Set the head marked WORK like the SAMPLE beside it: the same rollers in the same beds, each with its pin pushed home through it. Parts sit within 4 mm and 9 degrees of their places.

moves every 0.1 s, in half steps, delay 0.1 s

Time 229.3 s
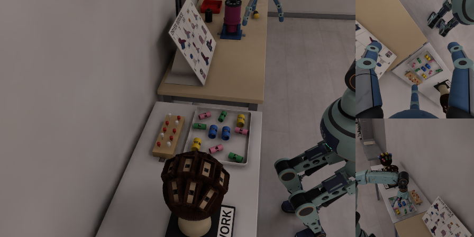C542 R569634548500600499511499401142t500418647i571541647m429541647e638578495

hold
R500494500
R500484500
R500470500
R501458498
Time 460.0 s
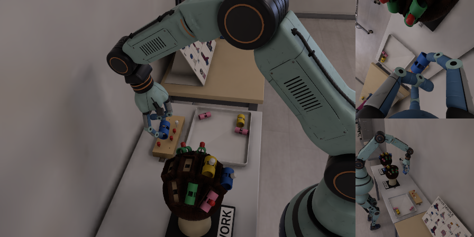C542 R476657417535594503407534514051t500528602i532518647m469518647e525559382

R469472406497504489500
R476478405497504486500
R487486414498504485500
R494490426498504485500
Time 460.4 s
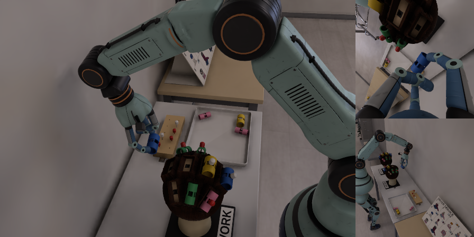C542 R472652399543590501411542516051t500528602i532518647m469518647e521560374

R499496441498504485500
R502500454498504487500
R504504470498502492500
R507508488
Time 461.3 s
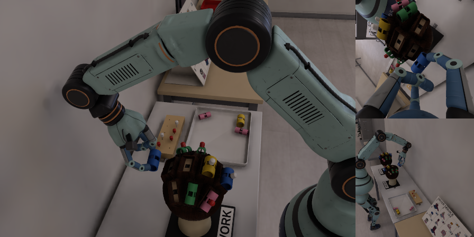C542 R473653388551586499416551517051t500528602i532518647m469518647e518562371

hold
R508500498499500497500
R518498497
R524496496499502497500
R524496496499502494500
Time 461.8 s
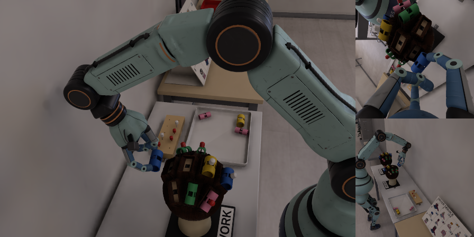C542 R476652388553585498416552518051t500528602i532518647m469518647e520560370

R517502496
R508508498
R506508499
R506508499
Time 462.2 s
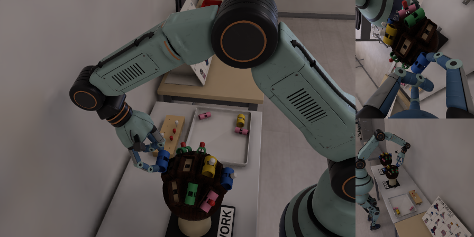C542 R479653387554584498418554518051t500528602i532518647m469518647e521560370

R505506496
R501502494
hold
hold
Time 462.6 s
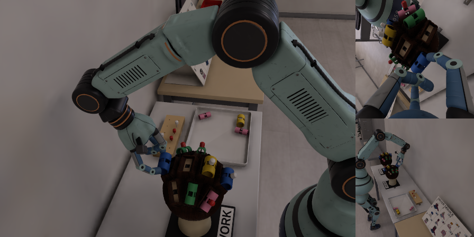C542 R480654386554584498418554518051t500528602i532519647m469518647e521560370

hold
R501502503493506503500
R503504507488510504500
R507508507489510503500
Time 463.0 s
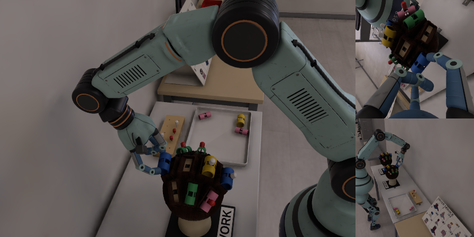C542 R480654387553585492417553518051t500528602i532519647m469518647e521560372

R508510502493506500500
R507508500
R504504500
R502502501499500502500
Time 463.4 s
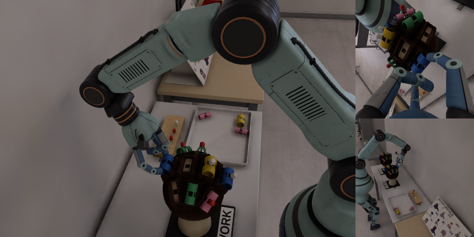C542 R481656387552584488418554519051t500528602i532519647m469518647e522560373

hold
hold
hold
Rt500500499i504502500m496502500
hold
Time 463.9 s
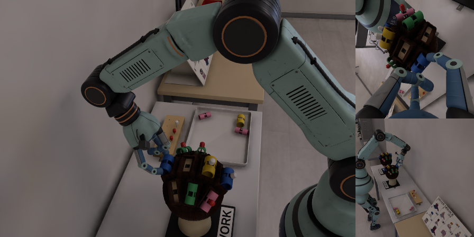C542 R481656387552585488417553519052t500528601i532519647m468519647e522559373

Rt500501501i504502500m496502500
hold
hold
hold
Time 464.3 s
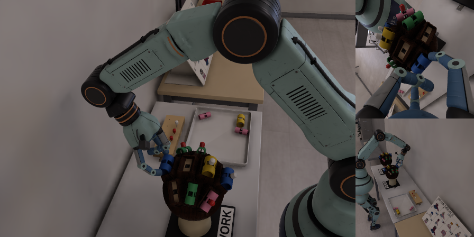C542 R481656387552585488417553519058t500529602i536521647m465521647e522559373

Rt500500499
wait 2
R493490500t500500501
R486480503
R482472510
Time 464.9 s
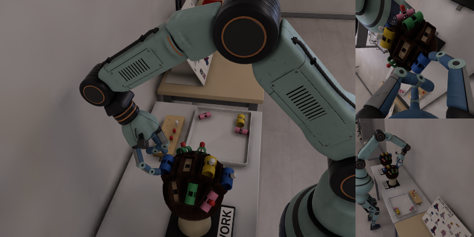C542 R479653388552585488417553519058t500529603i536521647m465521647e522560373

R482466517502502501500
R496470530503502502500t500499499
R514478546505500503500
R534490563506500506500
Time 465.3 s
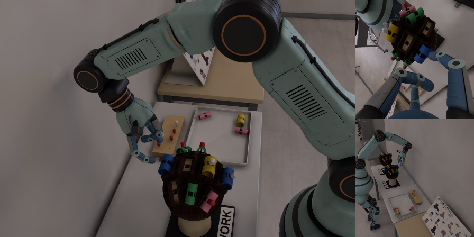C542 R479648394550586489417551520058t500528602i536521647m465521647e523559375

R548500574506502506500t500500501
R556508577507502507500
R559516579509500508500
R563522577509502508500
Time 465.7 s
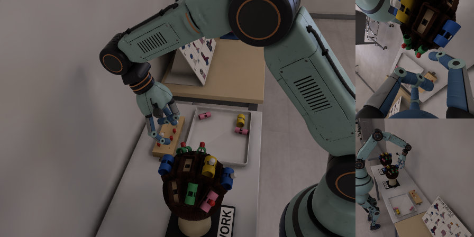C542 R492650413544589493414545524058t500528603i536521647m465521647e532554379

R563526577508502510500t500500499
R565528578510502511500
R563530574511502509500
R565536573511502509500
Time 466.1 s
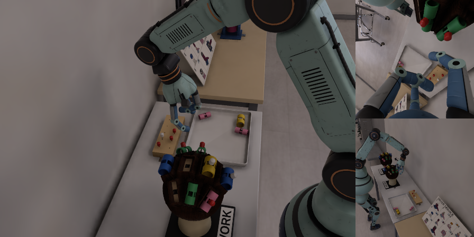C542 R507657430537593498411536529058t500528602i536521647m465521647e539551384

R563538569510502511500t500500501
R563538569512502512500
R562540571512502512500
R563544569510502511500t500500499
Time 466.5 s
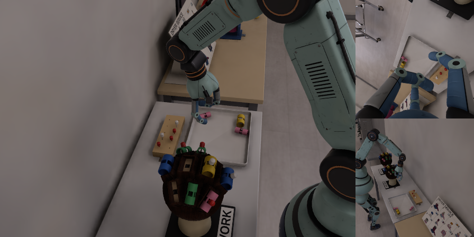C542 R519665444530595504409527533058t500528603i536521647m465521647e545550389

R563546569510502511500
R561548568510502511500
R561550566510502511500t500500501
R559552565508502510500
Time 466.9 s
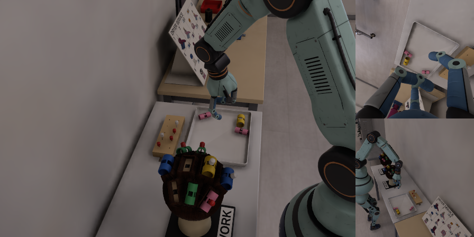C542 R534677461521597510408516536058t500528602i536521647m465521647e549553398

R561554566508502510500
R559556565508502510500
R555558562508502510500t500500499
R550560559508502510500
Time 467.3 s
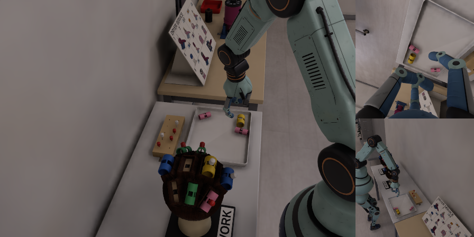C542 R545688473515598514408508538058t500528602i536521647m465521647e553559411

R548560555509502508500
R542558547507502507500
R533552537504502505500t500500501
R522544525502500504500
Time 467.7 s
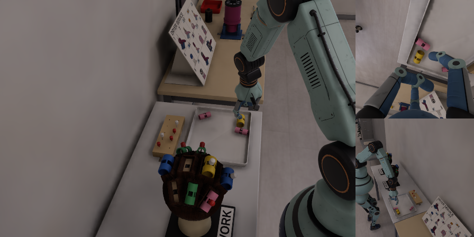C542 R554700484510598518408502540058t500528602i536521647m465521647e557568422

R513538517502500504500
R506528509t500500499
R501520503
R499510502
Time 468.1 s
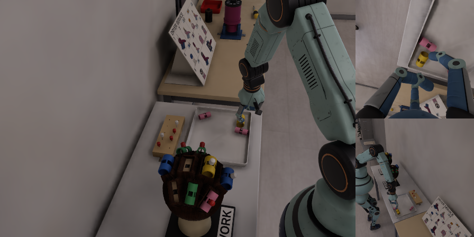C542 R556707486508598519408500540058t500528602i536521647m465521647e558573426

Rt500500501
Rt500500501
hold
hold
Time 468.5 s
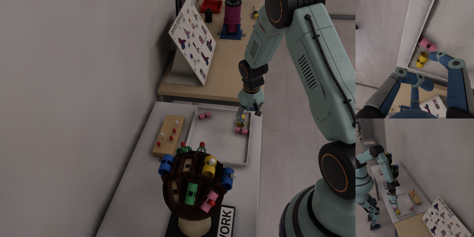C542 R556707486508598519408500540058t500528602i536521647m465521647e558573426

Rt500500499
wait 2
R502510501t500500501
R501522503t500500501
R501530506
R501534506
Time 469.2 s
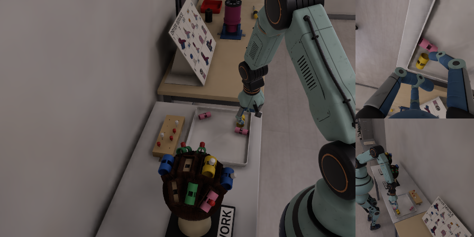C542 R556711487508598519408500540058t500528603i536521647m465521647e557576429

R502532504t500500499
R502524504
R502516504
R501510503
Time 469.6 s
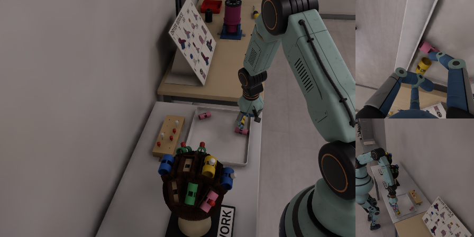C542 R557717488508598519408500540058t500528602i536521647m465521647e557580432

R500506500t500500501
hold
hold
Rt500500499
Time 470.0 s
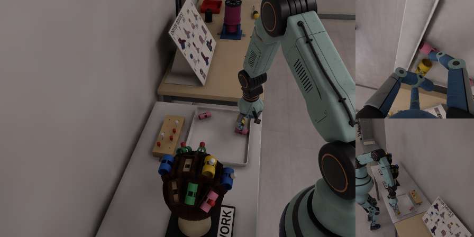C542 R557718488508598519408500540058t500528602i536521647m465521647e557581432

hold
hold
Rt500500501
R500502500t500500501
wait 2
Rt500500499
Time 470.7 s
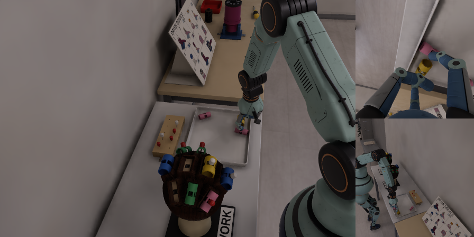C542 R557718488508598519408500540058t500528602i536521647m465521647e557581432

hold
hold
R500502500t500500501
Rt500500501
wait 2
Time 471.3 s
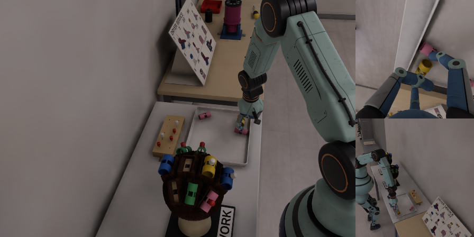C542 R557718488508598519408500540058t500528602i536521647m465521647e557581432

Rt500500499
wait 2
R500502500t500500501
Rt500500501
Ri500500499
hold
Rt500500499
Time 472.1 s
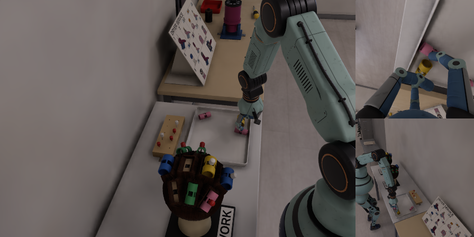C542 R557719488508598519408500540058t500528603i536521646m465521647e557581432

hold
hold
R500502500t500500501
R499504502t500500501
R495502504i500500501
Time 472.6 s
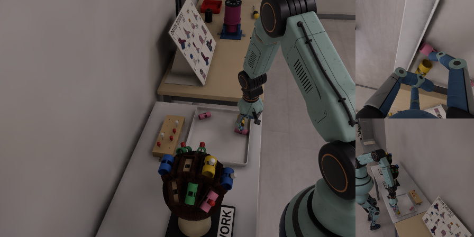C542 R557719488508598519408500540058t500529602i536521646m465521647e557582432

R490500505i499500501
R487500506t500500499
R487502506
R487502506i501501501
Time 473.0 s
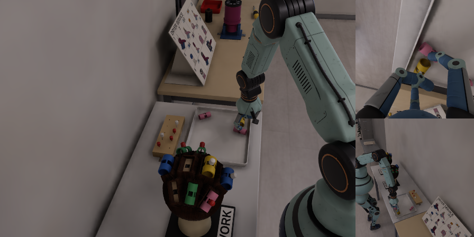C542 R555719489508598519408500540057t500529602i534520647m465521647e556582432

R489502507t500500501i502502501
R491502506t500500501i503503501
R493500503i504504500
Ri503503500
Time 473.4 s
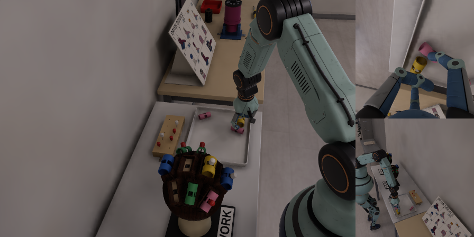C542 R552719490508598519408500540058t500528603i536521647m465521647e555583433

R499502502t500500499
Ri501500499
Ri500499499
R500500500i499498499
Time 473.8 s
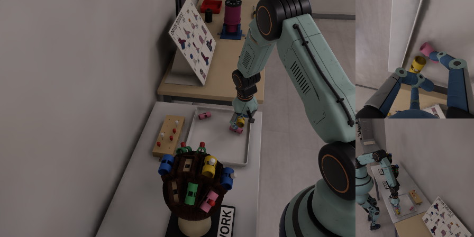C542 R552719490508598519408500540059t500529602i537522646m465521647e555583433

R499490497t500500501i498497500
R498480496501498498500i499497501
R498478496501492498500i499499501
R498480496499486497500t500500499i500501501
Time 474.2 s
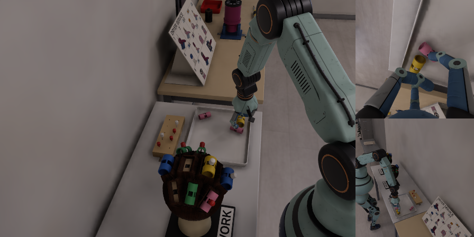C542 R552716490508598519408500539057t500529603i535519646m465521647e555580431

R499486497496478495500
R498490499496472495500
R497490498496468495500t500500501
R497490498494466494500
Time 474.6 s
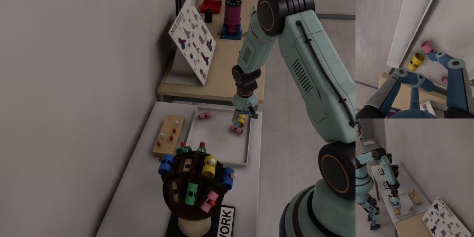C542 R551713489508598518402504518057t500529602i536520647m465521647e555578430

R496490500495466492500
R497490498497464493500
R497492498496464495500t500500499
R497492498494464494500
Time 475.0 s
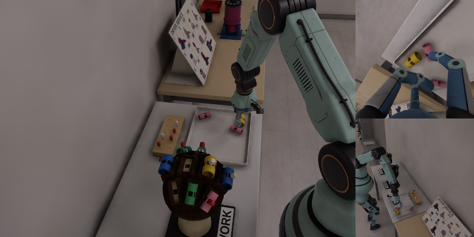C542 R551711489508598518401509494057t500529603i536520647m465521647e555577429

R494492499494466494500
R494492499496466495500t500500501
R497492498497464493500t500500501
R497492498497464493500
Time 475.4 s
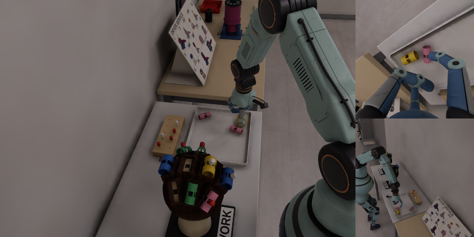C542 R549709488507598516408513464058t500529603i536520647m465521647e555576428

R495492497496466495500
R495494497496466495500t500500499
R495494497496464495500
R492494498496464495500
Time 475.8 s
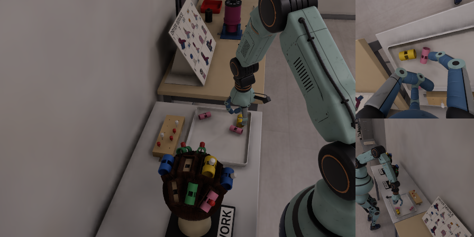C542 R548708488507599515421515440058t500529602i536520647m465521647e554575427

R492494498496466495500t500500501
R492494498496466495500
R493494496496468495500
R493494496496468495500
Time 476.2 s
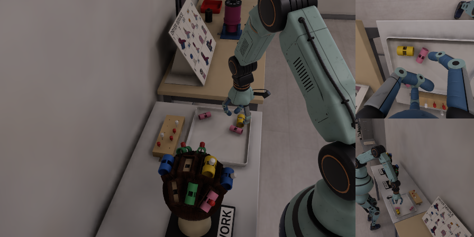C542 R547706487507599514440515422058t500529603i536520647m465521647e554574426

R492498498497472498500t500500499
R494502499498478499500
R496510500499484497500
R499516502498490499500
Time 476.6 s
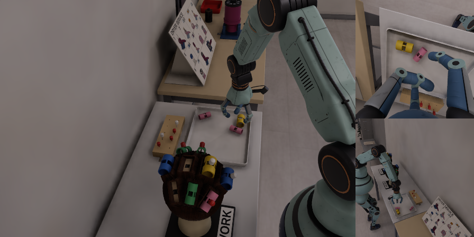C542 R545706486506599513454514412058t500529602i536520647m465521647e553575426

R501518503
R501516503
hold
R500502500
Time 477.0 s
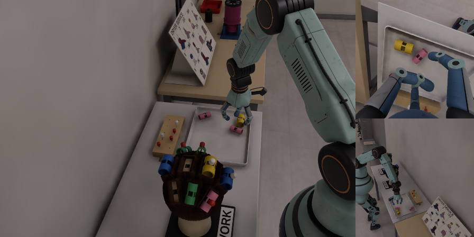C542 R545710487506599512457514411057t500529602i536520647m465521647e553577428

hold
hold
hold
R500504500504502498500
R501508498508504495500
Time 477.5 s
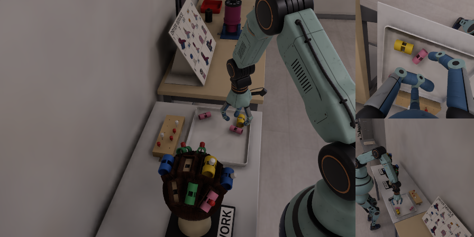C542 R545711487507599514456516412057t500529602i536520647m465521647e553577428

R499508497509504494500
R498506496511506493500
R498506496512506491500
R496506495514506492500
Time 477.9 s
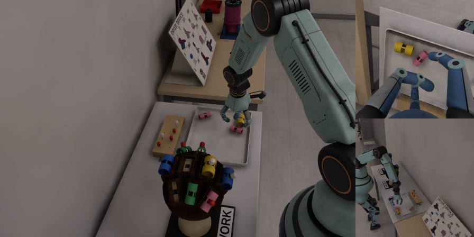C542 R545712486513597521454525415058t500529602i536520647m465521647e550577427

R497508493514506492500
R496506495514508492500
R496506495512508491500
R496506495511506493500
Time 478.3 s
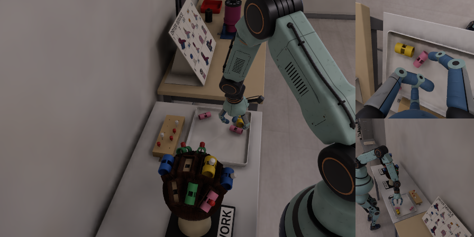C542 R545713485520593530451536420057t500529602i536520647m465521647e545578425

R496508495514506492500
R496508495514508492500
R496508495512508491500
R498508496511506493500
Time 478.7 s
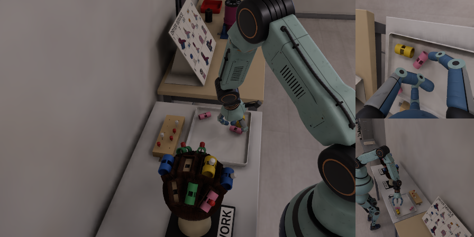C542 R544715484527589537450546427058t500529602i536520647m465521647e541580424

R500512500510504495500
R502514504509504496500
R505518508
R505518508
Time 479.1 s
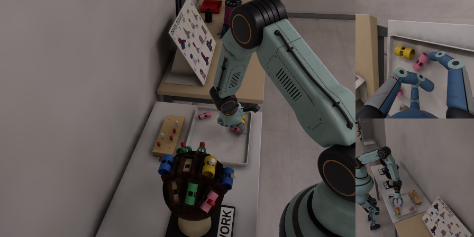C542 R545718485530586542450552431057t500529602i536520647m465521647e538584425

R505514508
R504510505
hold
hold
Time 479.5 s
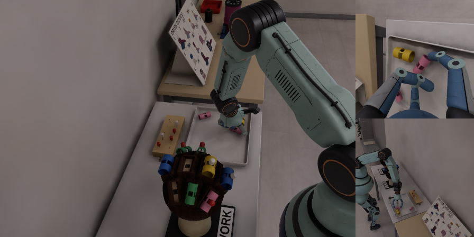C542 R545720486530586542450552431058t500529602i536520647m465521647e539586427

R500500500
hold
Ri496498500m504498500
hold
Ri496498500m503498500
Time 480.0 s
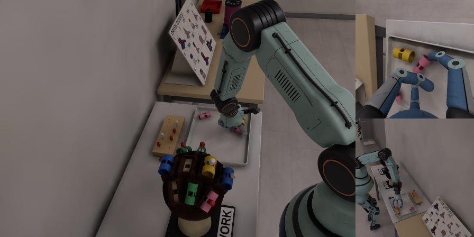C542 R545720486530586542450552431055t500529602i534519647m466520647e539586427

Rm502498500
Rm502498500
Ri497499499m503498500
Rm504498500
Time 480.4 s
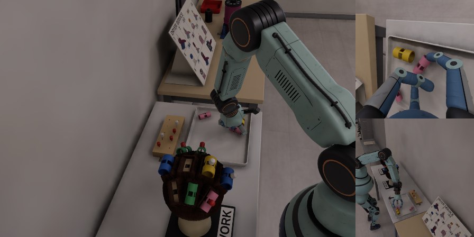C542 R545720486530586542450552431052t500529602i532518647m468518647e539586427

Rm504499500
Ri497499499m505500499
Rm505501499
Ri496499499m504502499
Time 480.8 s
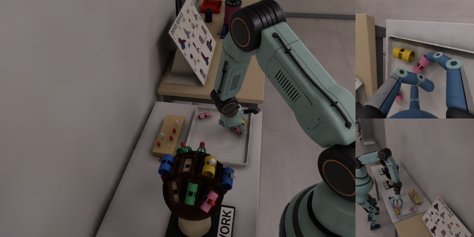C542 R545720486530586542450552431051t500529602i532518647m469518647e539586427

hold
hold
R500488500
R500474500
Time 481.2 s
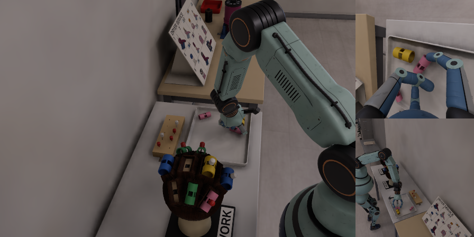C542 R545719486530586542450552431051t500529602i532518646m469519647e539585426

R500458500500502504500
R499448497495504511500
R495442492492506516500
R491442485491508523500
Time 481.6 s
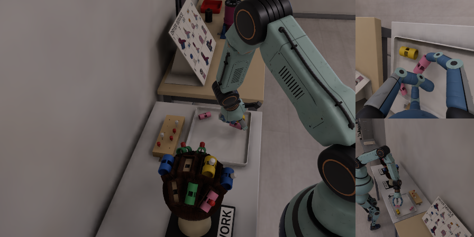C542 R545708485525589539444546431052t500529602i532518646m469520647e543575422

R488452481491508523500
R488462481492508521500
R485466482491508518500
R488470481491508518500
